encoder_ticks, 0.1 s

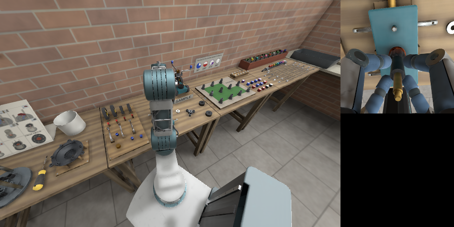R joints 44 4 -2 118 1 63 118, 377 -343 1001, 0 -1 -100, -97 -23 0, 32, tips 0 -26 157, 26 0 157, 0 25 157, -26 0 158. Torso joints 585. Base. Head -54 46. Camera -13 98 1557, 40 -56 -72, -81 -59 0
2551,2099,2028,3396,2055,2766,3389,32,0,-26,157,26,0,157,0,25,157,-26,0,158,585,0,0,2048,1431,2576

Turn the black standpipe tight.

2614,2001,2026,3396,2052,2766,3101,33,0,-27,157,26,0,157,0,26,157,-26,0,157,585,0,0,2048,1432,2576
